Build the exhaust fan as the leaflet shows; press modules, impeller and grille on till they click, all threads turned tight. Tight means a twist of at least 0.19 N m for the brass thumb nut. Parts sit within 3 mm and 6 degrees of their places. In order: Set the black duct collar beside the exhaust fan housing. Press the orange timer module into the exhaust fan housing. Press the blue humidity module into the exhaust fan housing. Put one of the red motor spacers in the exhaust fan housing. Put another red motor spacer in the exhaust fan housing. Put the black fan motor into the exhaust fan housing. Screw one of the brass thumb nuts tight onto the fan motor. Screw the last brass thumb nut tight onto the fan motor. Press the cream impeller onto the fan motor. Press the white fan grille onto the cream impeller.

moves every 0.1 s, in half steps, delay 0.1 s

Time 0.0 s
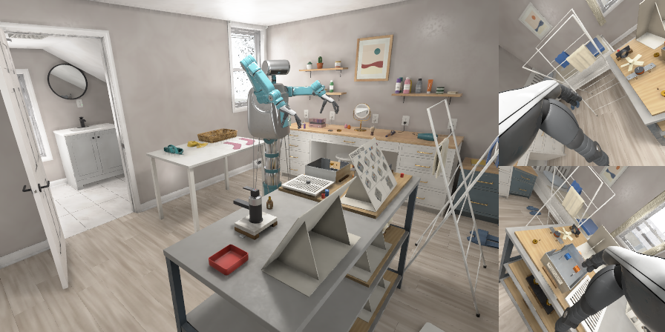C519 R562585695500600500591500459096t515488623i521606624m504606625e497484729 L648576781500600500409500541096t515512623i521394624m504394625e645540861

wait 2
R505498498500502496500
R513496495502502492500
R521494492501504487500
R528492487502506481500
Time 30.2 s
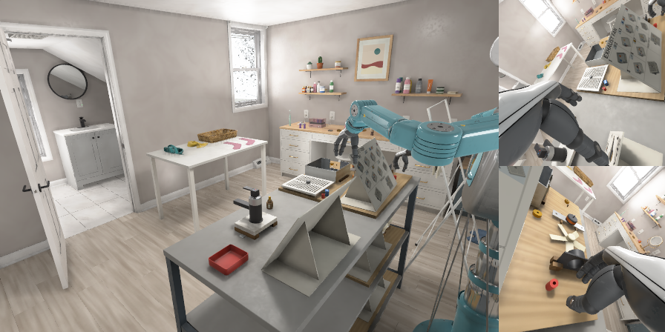C519 R721647642500600500481500598037t515521625i521573625m504573625e786571589 L592582505500600500521500402096t515512623i521394624m504394625e614547413

R486516498500520500500
R494510497500510500500
hold
R500502500
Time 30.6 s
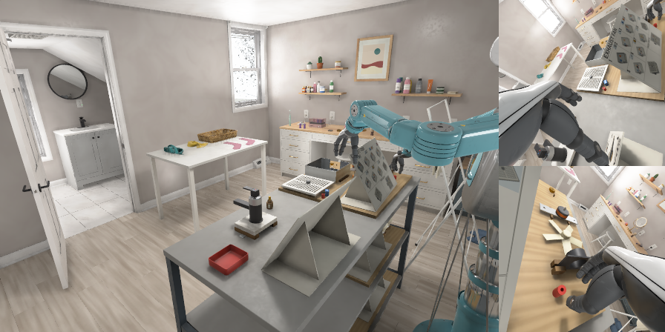C519 R718649642500600500495500600037t515521625i521573625m504573625e782573588 L592582505500600500521500402096t515512623i521394624m504394625e614547413

R500502500
hold
R498496498500502500500t500504500i500496500m500496500
R494486497500510500500t501509499m500498500
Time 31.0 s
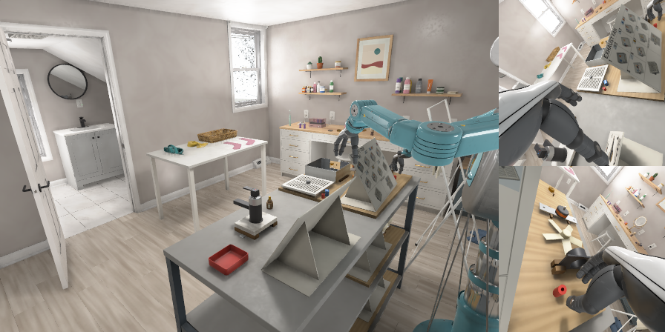C519 R718649642500600500495500600037t515521625i521573625m504573625e782573588 L592582505500600500521500402096t515512623i521394624m504394625e614547413

R487482494500522500500t500502500i500499500m500499500
R481490492500532498500t500505499i500498500m500498500
R481504492500532498500t500498500i500499500m500499500
R487514494500524500500i500499500
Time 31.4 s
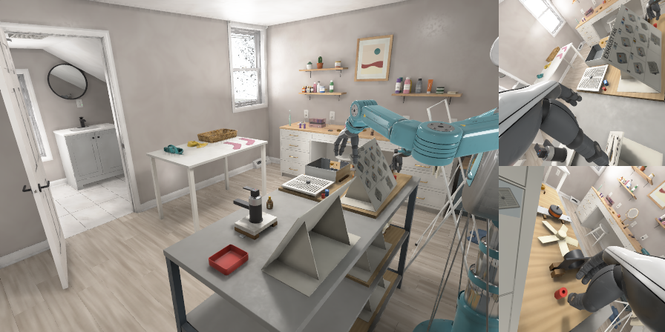C519 R715647640500600500512500599028t515527624i521569625m504570625e776575588 L592582505500600500521500402096t515512623i521394624m504394625e614547413

R494516497500512500500
R500510498
R500504498
hold
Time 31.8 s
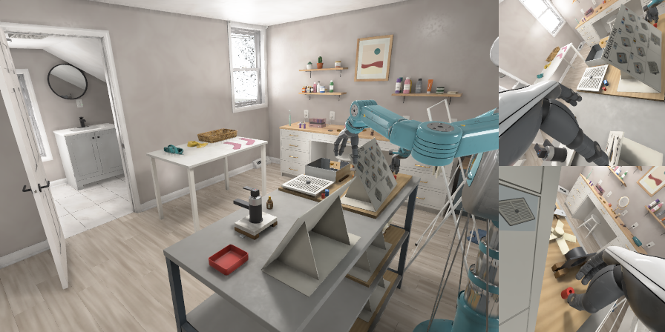C519 R714649640500600500520500598029t515525624i521569625m504569625e773577588 L592582505500600500521500402096t515512623i521394624m504394625e614547413

hold
R500508500500502500500
R500518500
R500526500
R500528502
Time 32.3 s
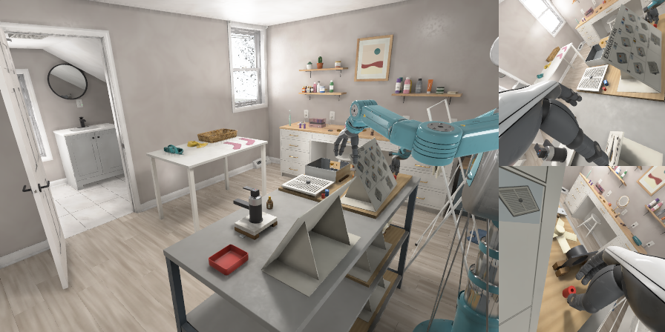C519 R714652640500600500521500598029t515525624i521569625m504569625e772578587 L592582505500600500521500402096t515512623i521394624m504394625e614547413

R500522500
R500512500
hold
hold
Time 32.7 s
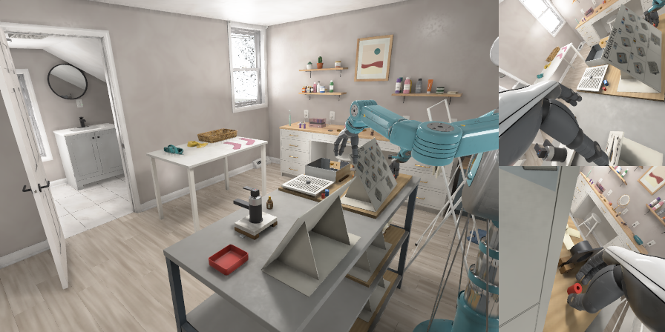C519 R714656640500600500521500598029t515525624i521569625m504569625e771580586 L592582505500600500521500402096t515512623i521394624m504394625e614547413

hold
R500502500t500504500i500496500m500495500
R500504500
Ri500496500m500495500
R500502500t500503500i500496500m500495500
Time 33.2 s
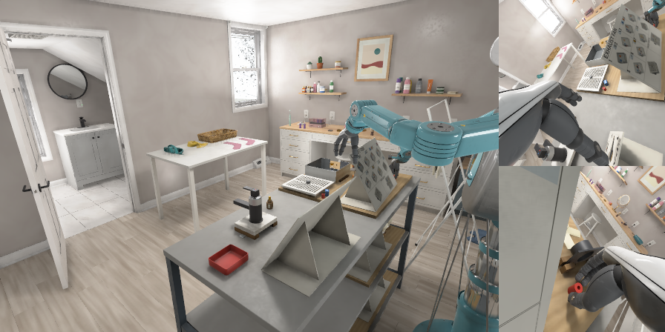C519 R714656640500600500521500598022t515528624i521565625m504565625e771580586 L592582505500600500521500402096t515512623i521394624m504394625e614547413

Rt500503500i500496500m500495500
Rt500503500i500496500m500495500
Rt500503500i500496500m500495500
Rt500503500i500496500m500495500
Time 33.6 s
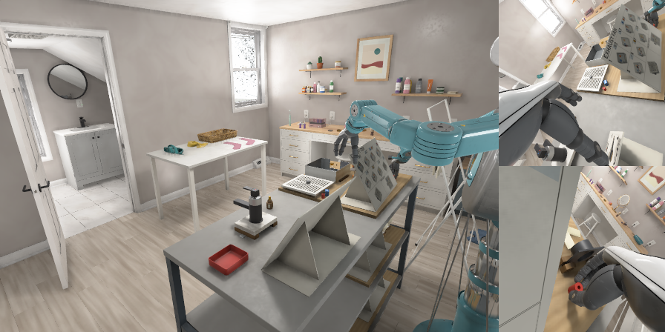C519 R714656640500600500521500598014t516531624i521561625m504559625e771580586 L592582505500600500521500402096t515512623i521394624m504394625e614547413

Rt499504500i500496500m500495500
Rt499499500i500495500m500500499
Rt500502499i500499499m500499499
Rt500506498i500498498m500498498
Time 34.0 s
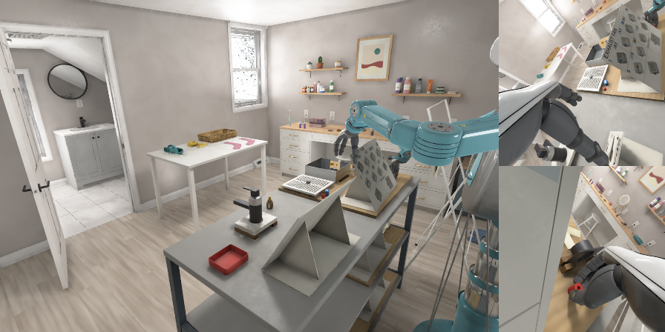C519 R714656640500600500521500598012t515530625i521557626m504558625e771580586 L592582505500600500521500402096t515512623i521394624m504394625e614547413

Rt501510498i500498499m500497499
Rt501507498
R500494500t501507498i500496499m500497499
R500484500m500496499
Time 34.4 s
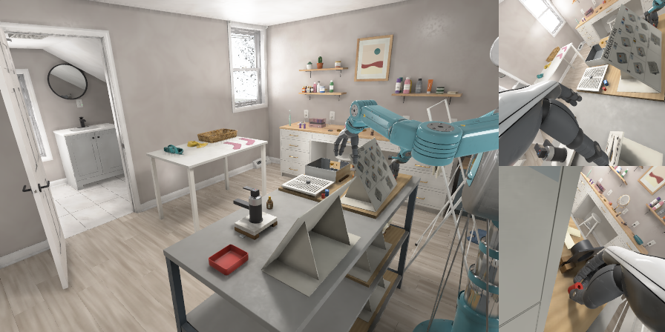C519 R714656640500600500521500598010t516533624i521558625m504558625e771580586 L592582505500600500521500402096t515512623i521394624m504394625e614547413

R500470500
R500462500
R500458500
R500462500
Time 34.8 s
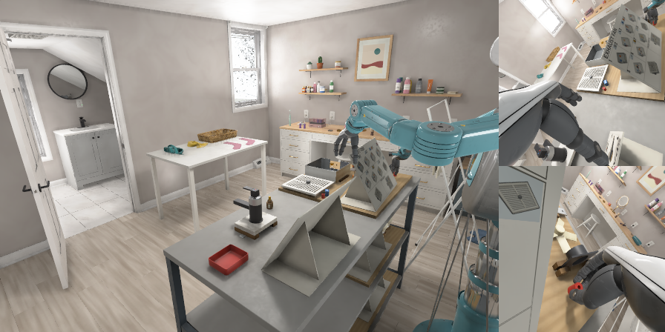C519 R714649640500600500521500598009t516533624i522558625m504557626e773577587 L592582505500600500521500402096t515512623i521394624m504394625e614547413

R500476500
hold
hold
hold
R496484502500494500500
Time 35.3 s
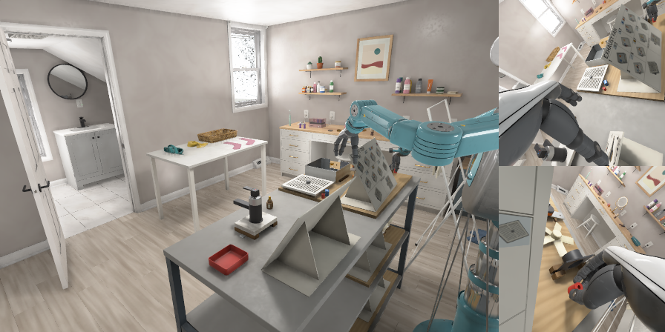C519 R714646640500600500521500598009t516533624i522558625m504557626e774576588 L592582505500600500521500402096t515512623i521394624m504394625e614547413

R488468503500484500500
R475468505500464500500
R463478506500444500500
R457490507500432500500e511480509
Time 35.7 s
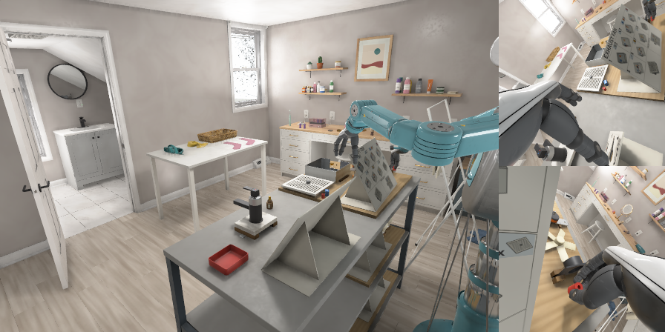C519 R710641640500600500502500600009t516533624i522558625m504557626e776573589 L592582505500600500521500402096t515512623i521394624m504394625e614547413

R455502507500428500500e503484508
R455512507500428502500t500508498i499495498e493492505
R455522507500430502500t500509498i499494498m501496498e482498502
R459534507500438502500
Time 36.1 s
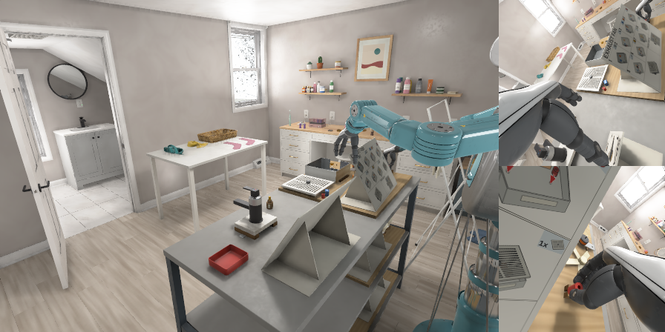C519 R701641642501600500453500588009t516533624i521558625m504557625e775571591 L592582505500600500521500402096t515512623i521394624m504394625e614547413

R465548506500448500500
R477552505500466500500
R488552503502482502500
R496542500502492502500
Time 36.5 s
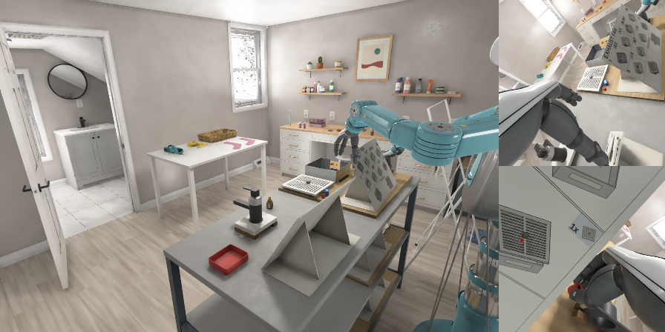C519 R695651643500600500427500569009t516533624i521558625m504557625e767575589 L592582505500600500521500402096t515512623i521394624m504394625e614547413

R500528500500496500500t500508498i499496499m500497499
R502516500t500506498
R500510500
hold
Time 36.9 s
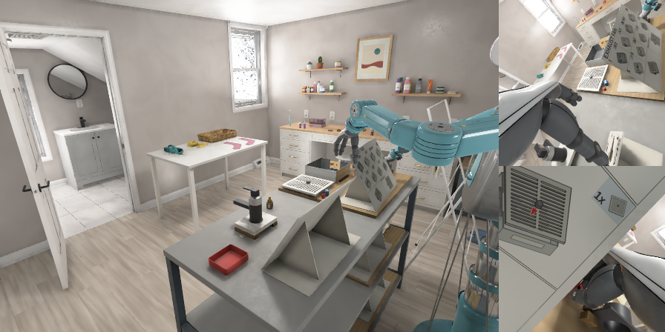C519 R694656643500600500425500566010t516533624i521558625m504557626e764577588 L592582505500600500521500402096t515512623i521394624m504394625e614547413

Rt500507498
Rt501509498
Rt501510497i500495498
hold
Rt500505499i500497499m500498499
Rt500499500i499500500m500499500
